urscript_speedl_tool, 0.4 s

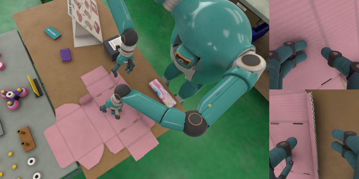R -29 772 449, -16 97 -17, 80 23 56, 58, tips 0 -38 146, 12 37 146, -12 37 146. L -91 853 257, -32 95 -6, -93 -32 -15, 24, tips 0 21 145, 12 -20 147, -12 -20 146. Base. Camera 1678, 5 91 41, 100 -5 0

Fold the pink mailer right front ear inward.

speedl(in_tool([0.093, 0.155, 0.043, -0.18, 0.07, -0.01]), a=5) # right
rq_move(133) # right
set_thumb([0.000, 0.000, 0.000]) # right
set_index([0.000, 0.000, 0.000]) # right
set_middle([0.000, 0.000, 0.000]) # right
speedl(in_tool([0.000, 0.000, 0.000, 0.00, 0.00, 0.00]), a=5) # left
rq_move(160) # left
set_thumb([0.000, 0.000, 0.000]) # left
set_index([0.000, 0.000, 0.000]) # left
set_middle([0.000, -0.003, -0.001]) # left
set_base([0.000, 0.000, 0.000])
